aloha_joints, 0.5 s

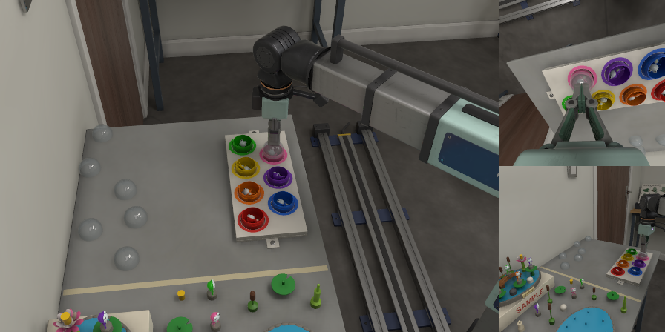R joints 89 88 94 95 0 -88 -38, 57 -648 65, 0 0 -100, 78 63 -1, 0. Torso joints 625. Base. Camera 720 -101 861, -51 -48 -72, -68 73 0
[1.559, 1.535, 0.094, 0.095, -0.004, -1.532, -0.665, 0.00, 0.625, 0.000, 0.000, 0.000]

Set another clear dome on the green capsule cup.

[1.544, 1.628, 0.103, 0.104, 0.004, -1.618, -0.650, 0.00, 0.624, 0.000, 0.000, 0.000]
